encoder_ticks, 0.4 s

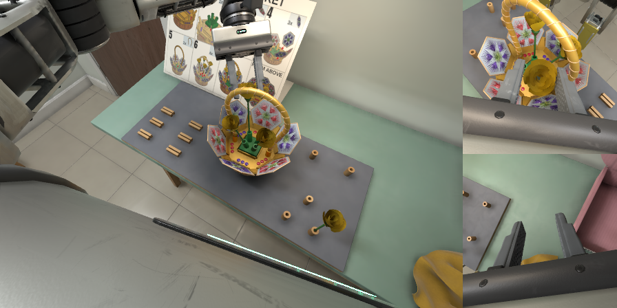R joints 82 108 -78 121 -78 58 -14, 369 -415 257, 52 24 -82, 42 -91 0, 40. L joints 79 26 -84 65 -53 104 -114, 425 95 193, -65 -38 -66, -44 89 -9, 39. Torso joints 428. Base. Head 19 60. Camera 103 21 504, 47 16 -87, 32 -95 0
2978,3282,1157,3426,1164,2704,1889,40,2946,2346,1094,2783,1440,3228,756,39,428,0,0,2048,2263,2733

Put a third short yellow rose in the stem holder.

2978,3282,1157,3426,1164,2704,1890,40,2934,2345,1091,2785,1433,3216,751,0,428,0,0,2048,2263,2732
